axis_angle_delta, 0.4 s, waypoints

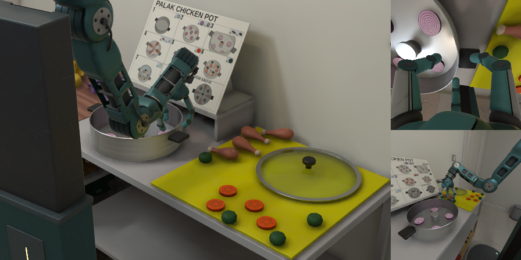R 499 51 110, -3 5 -100, -53 -85 -3, 66, tips 0 -41 152, 35 20 153, -36 21 152. Base. Camera -947 -932 978, 76 47 -46, 53 -85 1

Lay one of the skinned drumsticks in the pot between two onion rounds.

position: 1.7 -9.4 -0.4; rotation: 0.02 0.13 -0.99 27.6; gripper: 6.6; thumb: 0.0 0.0 0.0; index: 0.0 0.0 0.0; middle: 0.0 0.0 0.0
base: 0.0 0.0 0.0
